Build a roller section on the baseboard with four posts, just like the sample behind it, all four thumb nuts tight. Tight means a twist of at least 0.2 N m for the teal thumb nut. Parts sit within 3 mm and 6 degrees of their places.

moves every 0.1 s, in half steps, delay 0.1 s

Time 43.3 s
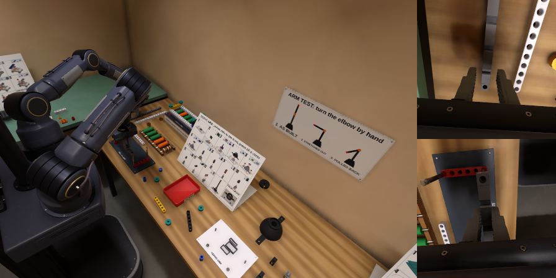C540 R419704461500600500426500433014e451590417 L403722562501600500569500428030e371613509

R500518498
R500520498
R500520498
R500520498
R500518498
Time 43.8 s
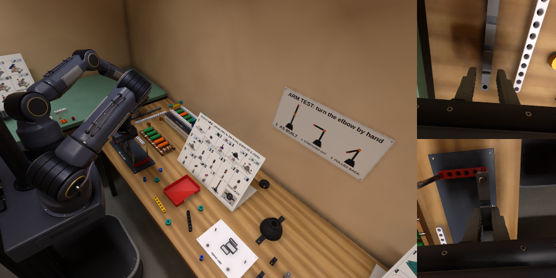C540 R419709461500600500426500433014e451593418 L403722562501600500569500428030e371613509

R500510498
hold
hold
R500514496 L506516503
R500534498 L513532507498500502500
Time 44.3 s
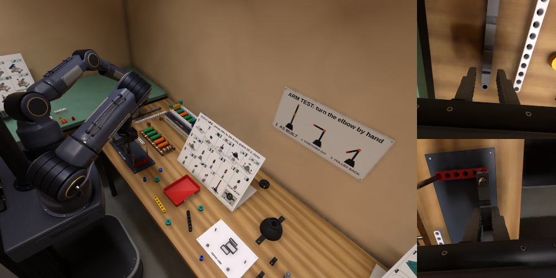C540 R419712461500600500426500433014e451594420 L403722562501600500569500427030e371613509

R500546498 L513534509
R500546498 L509526507
R498534496 L504512502
R500522496
R500508498 L500498498
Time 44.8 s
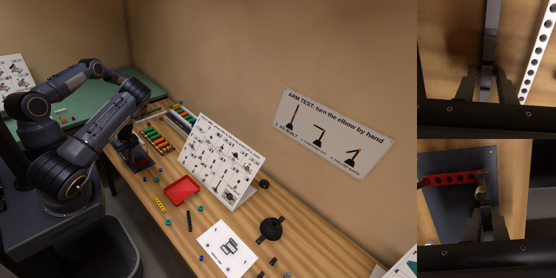C540 R419722461500600500426500433014e449602424 L406729564499600499569500428030e374624510

hold
hold
hold
R500500498500500500510 L500496498502500500470
hold
hold
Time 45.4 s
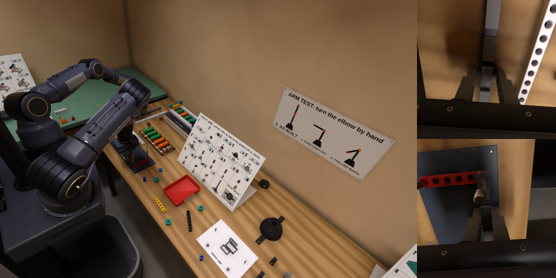C540 R419724461500600500426500433014e449603424 L406729564500600500569500428030e374624510

hold
L500498496
hold
R500486498 L500484496
R500462498 L500462496
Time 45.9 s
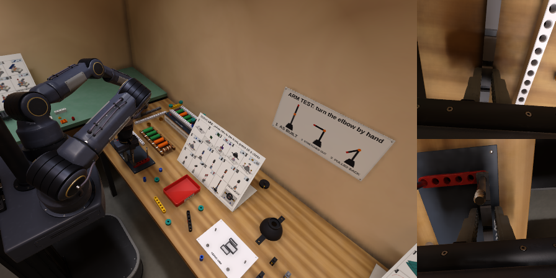C540 R419724461500600500426500433024e449603424 L406729564500600500569500428014e374623510

R501438494 L503436488500494500500
R507416487 L509416471500486500500
R519412474500500500506e530440448 L515418452500478500500
R535420456 L520438433500470500500
R551442438 L523460423498464500500
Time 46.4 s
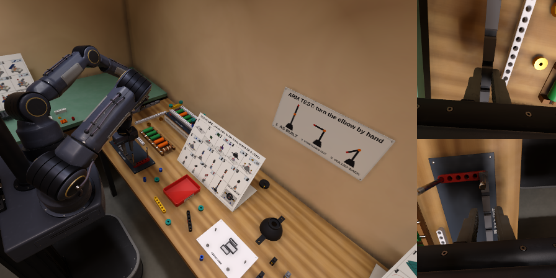C540 R421707459500600500426500433024e452590416 L408713559500600500576500435014e374606507

R560466425 L523474423498462500500
R565490420 L521482423500462500500
R567502418 L523484423500462500500
R565508418 L523484423500464500500
R565510418 L523484423500464500500
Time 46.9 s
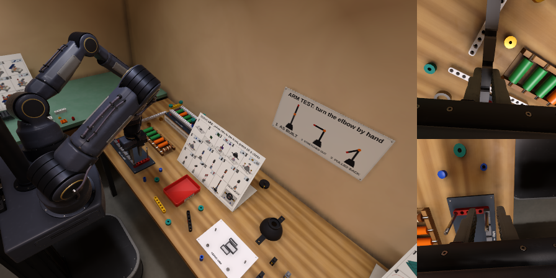C540 R437699440500600500426500433030e463579398 L414706538500600500594500465014e379590497

R565510420 L523484423500464500500
R567508418e537494433 L523486423500462500500
R567508416e534496430 L523484423500462500500
R567510416e528496430 L523484423498464500500
R565510418e522498431 L521486423498464500500
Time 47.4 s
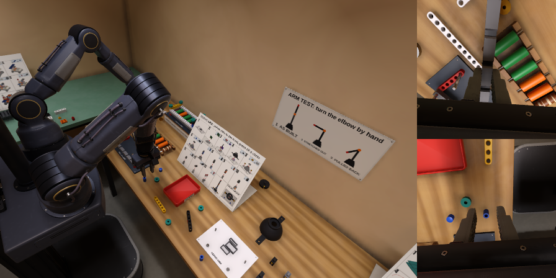C540 R456702418500600500426500433030e472576380 L421702517500600500600500500014e388580485

R563508420e520500431 L521486425500464500500
R563508420e518502429 L521486423500464500500
R565510420 L521484425500464500500
R567510418 L521484423500462500500
R565508420 L523486425500462500500
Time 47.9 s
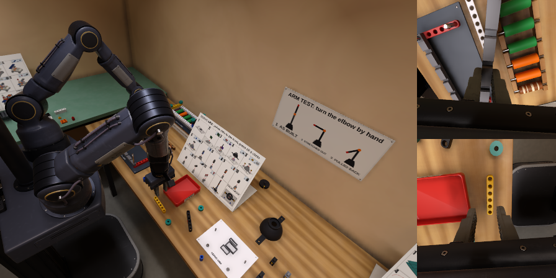C540 R474705395499600500426500433030e477576360 L427699497500600500594500534014e395573471

R563508422 L522488427500464500500
R565508422 L518486431500468500500
R563508420 L515488442500472500500
R565508418 L511492458500480500500
R563508420 L505496475500488500500
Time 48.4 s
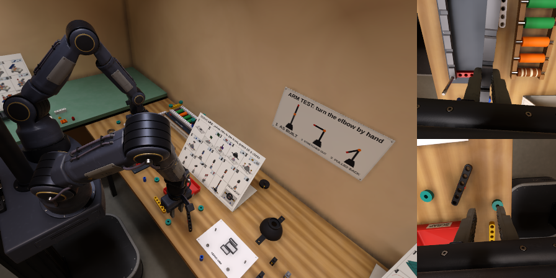C540 R493707373499600500426500433030e479579341 L434695478500600500578500563014e401569454

R565508420
R563508422
R561508422
R558516427
R549532438
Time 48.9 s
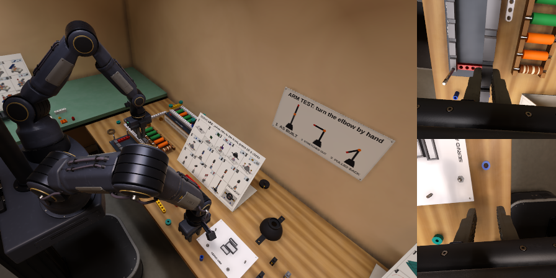C540 R511710351499600500426499433030e478585324 L434695474500600500574500567014e402569452

R535540456
R518538478e512540484
R503524494
R498510498
hold
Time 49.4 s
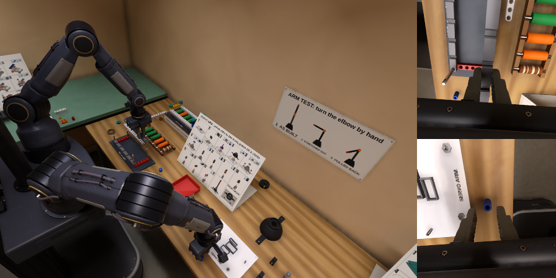C540 R519719341499600500426499433030e481596318 L435695475500600500574500567014e402569452

R498498502
hold
hold
hold
R494496503 L496500500
L496500502
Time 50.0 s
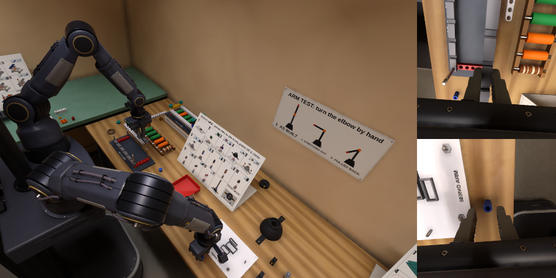C540 R519720341500600500426500433030e481596318 L435695475500600500574500567014e402569452

hold
R498498500
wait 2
L496514500
L494530501
L496532500
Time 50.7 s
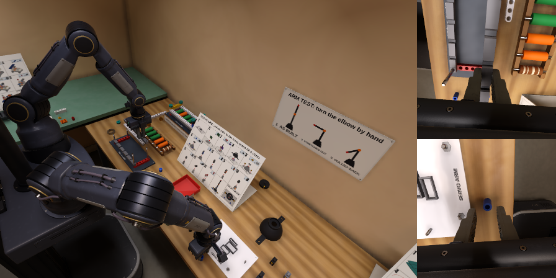C540 R519719342500600500426500433030e481596318 L434696475500600500574500567014e402570452

L496526500
L498520500
L498518500
L498512500
hold
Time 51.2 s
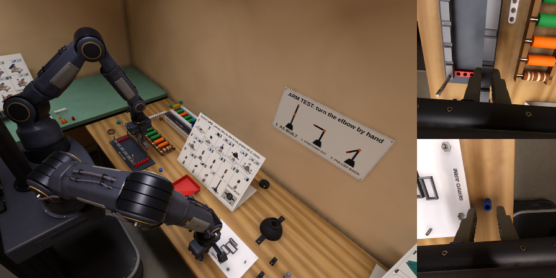C540 R519719342500600500426500433030e481596318 L434704475500600500575500567014e406574455

hold
hold
L496508500
L496518500
L498520500
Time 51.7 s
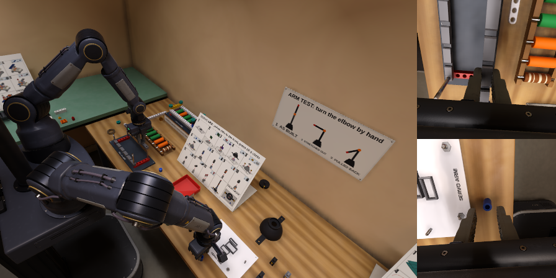C540 R519719342500600500426500433030e481596318 L434706475500600500574500567014e407575455

L500520500
L498520500
L498518500
L498510500
hold
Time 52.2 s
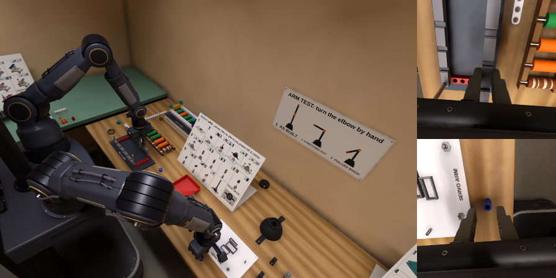C540 R519719342500600500426500433030e481596318 L434711475500600500574500567014e410580457

hold
L496516500
L498534500
L498546500
L498546500
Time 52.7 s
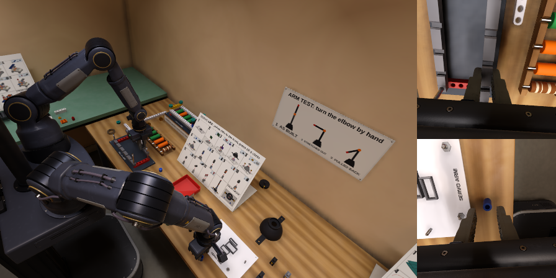C540 R519719342500600500426500433030e481596318 L434716475500600500574500567014e412583458

L498536500
L496524500
hold
L498502500
hold
hold
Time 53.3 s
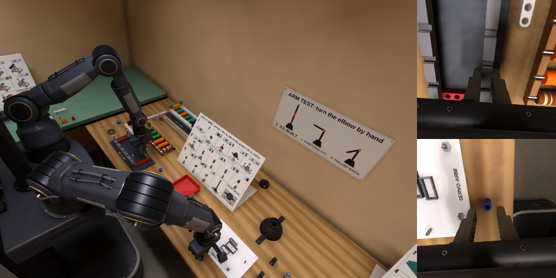C540 R519719342500600500426500433030e481596318 L434723475500600500574500567014e415590460

L498500500500500500510
hold
hold
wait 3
L498486500
L498462500
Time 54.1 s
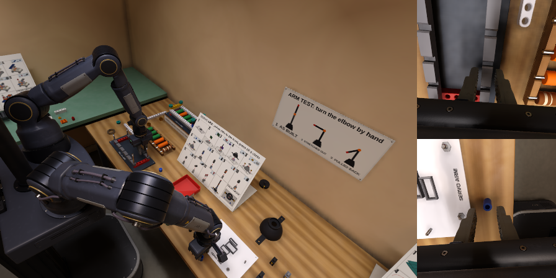C540 R519719342500600500426500433030e481596318 L434724475500600500575500567024e415590460

L497446512500512500507
L494444537500532500500
L493456557500548500500e457474547
L494478565500556500500e463494561
L492494567500560500500e469510562
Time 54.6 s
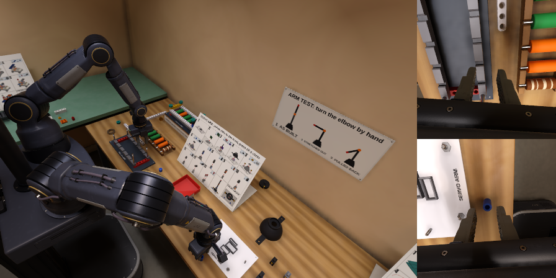C540 R519719342500600500426500433030e481596318 L433712482500600500587500549031e407581464

L492500569500560500500e471516560
L492500567500558500500
L494498567500558500500
L494498567500560500500
L492500569500560498500
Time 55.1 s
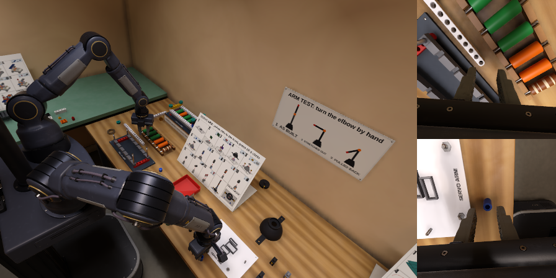C540 R519719342500600500426500433030e481596318 L432711501500600500600500495031e398585480

L492500569500558498500
L494498567500558500500
L493504563500558500500
L493514563500556500500
L494524549500544500500
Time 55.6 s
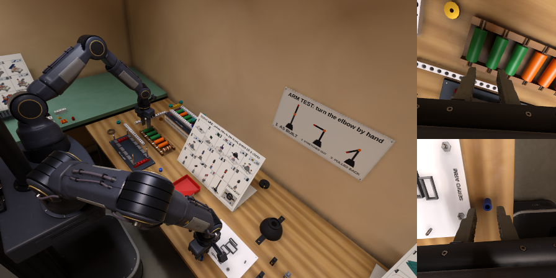C540 R519719342500600500426500433030e481596318 L430711519500600500581500442031e389592493

L495532527500524498500
L497528508502508498500
L498512502502502500500
hold
L500498500
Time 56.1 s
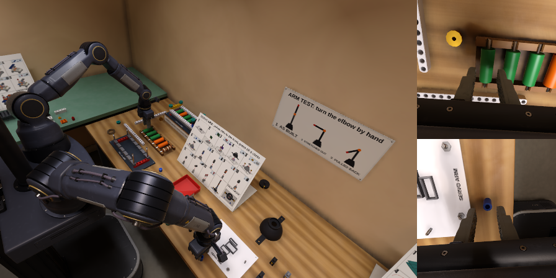C540 R519719342500600500426500433030e481596318 L430718526500600500567500426031e387600498

hold
L498508500
L496520498
L496528498
L498530498
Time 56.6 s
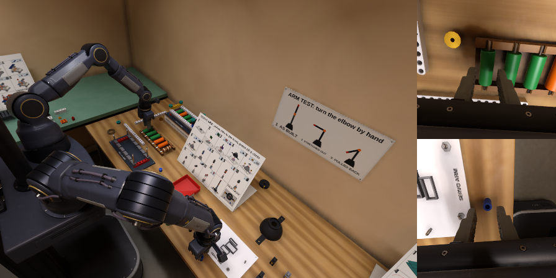C540 R519719342500600500426500433030e481596318 L430721526500600500567500426031e388601498

L498528498
L498524498
L498514500
L498506500
hold
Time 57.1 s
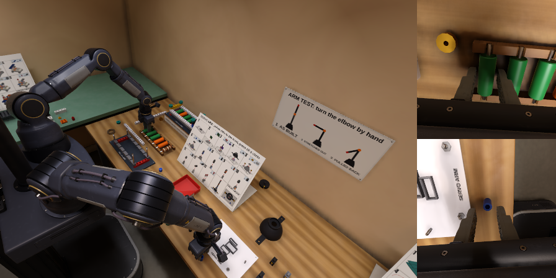C540 R519719342500600500426500433030e481596318 L430727526500600500567500426031e389606499

hold
L498498500500502500469
hold
hold
hold
hold
